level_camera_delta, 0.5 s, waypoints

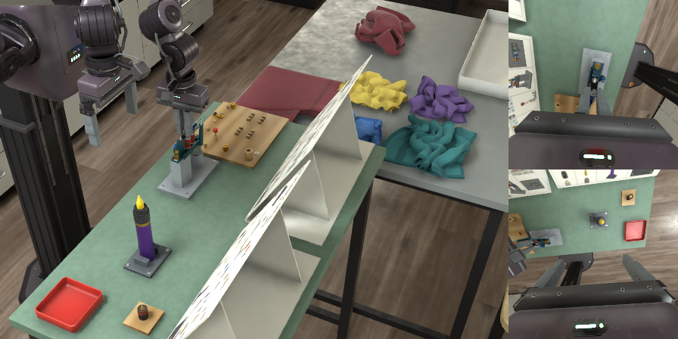R -269 719 1019, 0 100 0, -44 0 -90, 110. L -161 890 1236, -1 100 1, -94 -1 35, 11. Base. Camera 1047, 0 63 77, 100 0 0

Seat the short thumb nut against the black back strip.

R500500500 L499502500500478499490 B500500500
